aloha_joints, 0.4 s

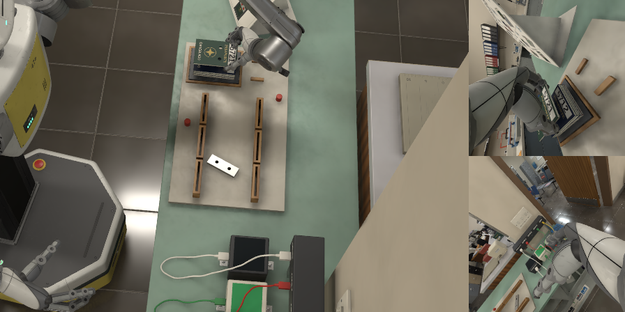R joints -8 59 65 125 -88 88 -92, 388 -430 373, 53 76 -37, 73 -64 -26, 104, tips 9 -10 133, 25 112 135, 7 113 135, -11 113 131. L joints 95 52 -122 65 -75 106 -73, 558 386 84, -59 -9 -80, 15 -99 0, 83, tips 11 -2 134, 26 -100 136, 7 -102 136, -11 -47 61. Torso joints 704. Base. Camera 719 -833 1799, -4 46 -89, 97 22 7
[1.650, 0.902, -2.124, 1.142, -1.310, 1.843, -1.278, 0.80, 0.011, -0.002, 0.134, 0.026, -0.100, 0.136, 0.007, -0.102, 0.136, -0.011, -0.047, 0.061, -0.135, 1.033, 1.135, 2.185, -1.530, 1.540, -1.607, 1.00, 0.009, -0.010, 0.133, 0.025, 0.112, 0.135, 0.007, 0.113, 0.135, -0.011, 0.113, 0.131, 0.704, 0.000, 0.000, 0.000]

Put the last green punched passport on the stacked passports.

[1.633, 0.894, -2.123, 1.133, -1.312, 1.834, -1.276, 0.65, 0.009, -0.016, 0.134, 0.025, -0.094, 0.136, 0.007, -0.095, 0.135, -0.011, -0.047, 0.061, -0.135, 1.033, 1.134, 2.185, -1.530, 1.540, -1.607, 1.00, 0.009, -0.010, 0.133, 0.025, 0.112, 0.135, 0.007, 0.113, 0.135, -0.011, 0.113, 0.131, 0.704, 0.000, 0.000, 0.000]
